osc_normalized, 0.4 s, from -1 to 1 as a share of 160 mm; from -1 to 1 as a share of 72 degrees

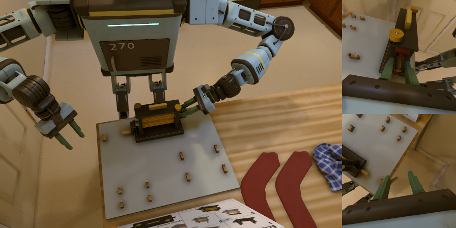R 437 -225 178, 26 33 -91, 78 -63 0, 44. L 297 172 107, 9 -84 -54, -99 -11 0, 27. Base. Camera 867 11 872, -59 11 -80, 13 99 4

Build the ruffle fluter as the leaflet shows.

[0.000, 0.000, 0.000, 0.000, 0.000, 0.000, 0.20, -0.001, 0.208, 0.199, 0.000, 0.000, 0.000, -0.09, 0.000, 0.000, 0.000]
